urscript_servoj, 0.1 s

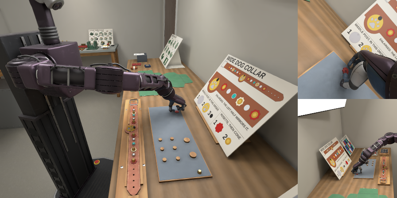R joints 89 -1 -113 69 63 -45 61, 576 143 891, 0 0 -100, 89 46 0, 13, tips 14 21 91, 14 58 91, 5 36 62, -8 33 56, -18 33 50. Torso joints 664. Camera 642 -545 1339, -26 84 -48, 96 28 -4
servoj([1.5571, -0.0213, -1.9644, 1.1973, 1.1055, -0.7818, 1.0576])
rq_move(214)
set_thumb([0.014, 0.021, 0.091])
set_index([0.014, 0.058, 0.091])
set_middle([0.005, 0.036, 0.062])
set_ring([-0.008, 0.033, 0.056])
set_little([-0.018, 0.033, 0.050])
set_torso([0.664])

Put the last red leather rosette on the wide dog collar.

servoj([1.5393, -0.0207, -1.9556, 1.1913, 1.0856, -0.7840, 1.0579])
rq_move(219)
set_thumb([0.014, 0.024, 0.091])
set_index([0.015, 0.056, 0.092])
set_little([-0.018, 0.034, 0.049])
